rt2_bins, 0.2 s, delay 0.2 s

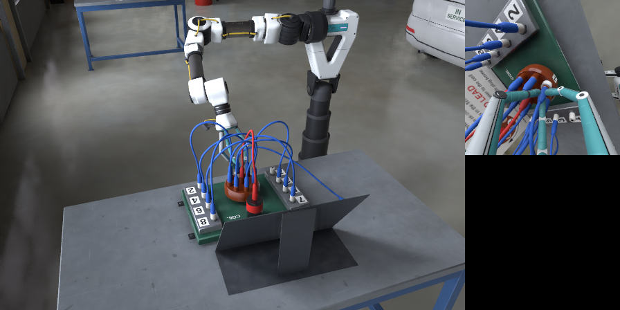R 446 -541 131, 41 15 -90, -55 82 -11, 11, tips 0 -10 197, 10 7 198, -12 6 199. Base. Camera 1592 -824 935, -82 19 -54, 23 97 -1

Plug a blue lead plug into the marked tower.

0 129 128 134 128 128 128 204 128 128 128 128 128 128 128 128 128 128 128 128
